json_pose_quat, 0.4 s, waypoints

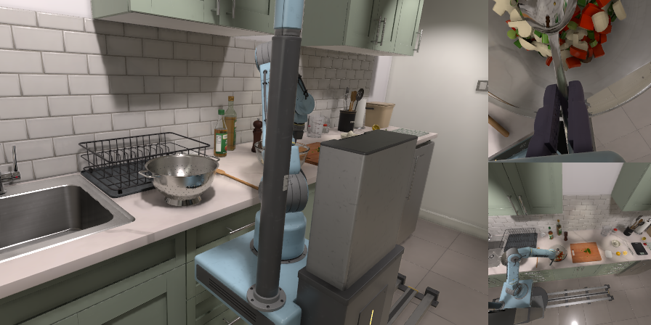R 351 -407 1036, 25 -11 -96, -42 -91 0, 9. Base. Camera -441 653 1351, 68 -67 -29, -69 -72 5
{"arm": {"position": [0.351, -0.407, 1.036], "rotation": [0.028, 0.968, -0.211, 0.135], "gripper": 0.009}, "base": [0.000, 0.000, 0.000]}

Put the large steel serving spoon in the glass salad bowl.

{"arm": {"position": [0.352, -0.408, 1.016], "rotation": [0.027, 0.969, -0.212, 0.121], "gripper": 0.000}}
